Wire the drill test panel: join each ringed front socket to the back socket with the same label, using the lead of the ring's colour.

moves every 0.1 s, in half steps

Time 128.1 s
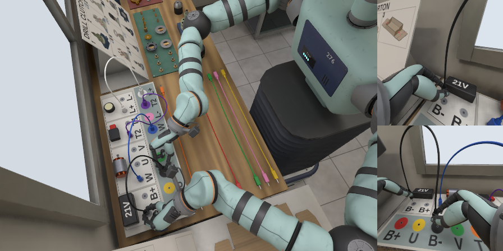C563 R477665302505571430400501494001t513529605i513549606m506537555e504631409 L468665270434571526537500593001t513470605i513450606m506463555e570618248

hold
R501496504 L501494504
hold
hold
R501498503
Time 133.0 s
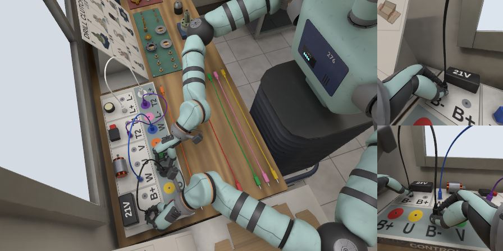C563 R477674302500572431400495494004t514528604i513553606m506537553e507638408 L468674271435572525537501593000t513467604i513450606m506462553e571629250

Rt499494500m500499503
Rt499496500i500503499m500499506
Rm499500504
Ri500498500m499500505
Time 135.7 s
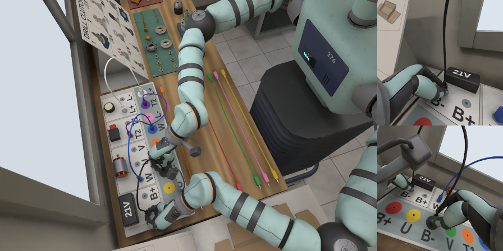C563 R477668301504593463401500488003t513528604i513550605m505536562e506621395 L468674271435572525537501593000t513467604i513450606m506462553e571629250

R501496503t500503500i500496500
Rt500503500i501495500
Rt500503500i500499500
Rt500501500i500497499
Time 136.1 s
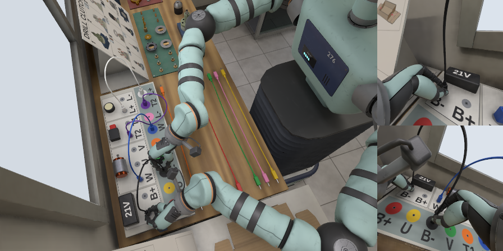C563 R477668301504593463401500488000t513530605i513548606m505536562e506621395 L468674271435572525537501593000t513467604i513450606m506462553e571629250

Rt501507498i502492497m500500499
R501500503t502513495i503485494m500500497
R501502503t502518492i503481491
R501510503t502519492i503481491m500500497
R500520500t502519492i502480490m500500497
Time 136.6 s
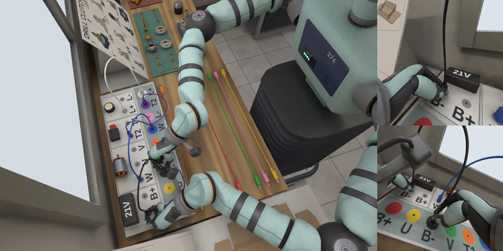C563 R477668301504593462401499488000t513533603i515545605m505536559e507621395 L468674271435572525537501593000t513467604i513450606m506462553e571629250

R502532501
R502536501m500500497
R501530503
R501524503
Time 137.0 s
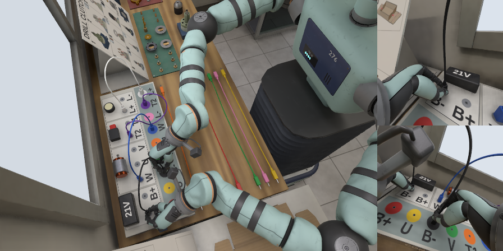C563 R477669300503592462401499488000t514533604i515543604m505536556e507622394 L468674271435572525537501593000t513467604i513449606m506462553e570630251

R503516503503500497500m500500498
R503512505
R503510505
Rm500501499
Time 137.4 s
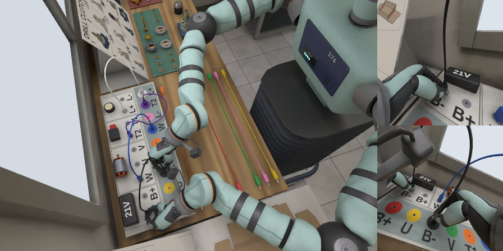C563 R477669300504593463401499488000t514533604i515543604m505537554e507622394 L468674271435572525537501593000t514467604i513450606m506462553e571630250

hold
hold
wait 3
Rt500516493i502484492 Lt503481492i504520492
Rt499506497i500495497m500499503 Lt500501500i500501500
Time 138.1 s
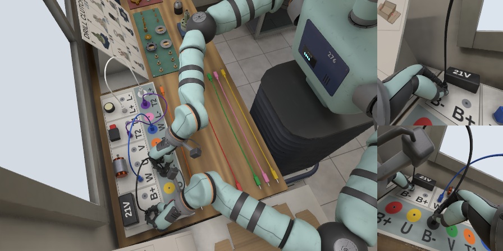C563 R477669300504593463401499488000t514533604i515543605m505537553e507622395 L468674271435572525537501593000t514467604i513449606m506462553e571629250

R503508505t499494500i499508500m500499507 Li500499500
Rt498490501i498512501m500500507 Lt500501500i500499500
Rt498488501i498513501m500500506 Lt500501500i500499500
Rt498489501i497514502m500500503 L501496504t500502500i500498500
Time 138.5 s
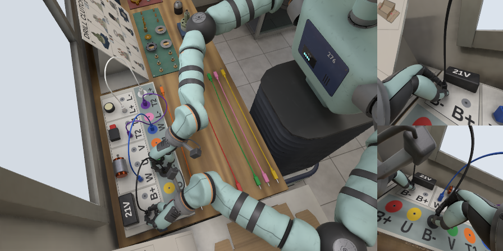C563 R477670301505593463401500488006t513526604i514553605m506537561e507623395 L468675271436572525537501593002t513469604i513446606m506462553e570630251

Rt499495501i499505501 Lt500509500i500495499m500501504
Rt500500501i500499500 Lt500508500m500501503
Rt500502500 Lt500505500i500498499m500501506
Li500501500m500500505
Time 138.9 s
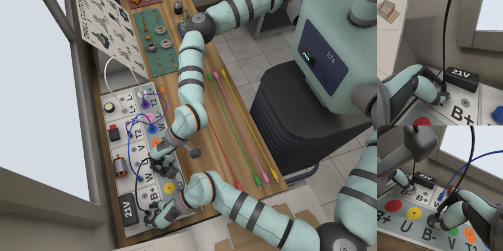C563 R477670301505593463401500488012t513522605i513557605m506536562e507622395 L468674271435572525537501593011t513477604i513442605m506464556e571629250

Lm500500505
R501494503 Lm500500502
R501490503 L501496503m499500502
R501488504 L504492501
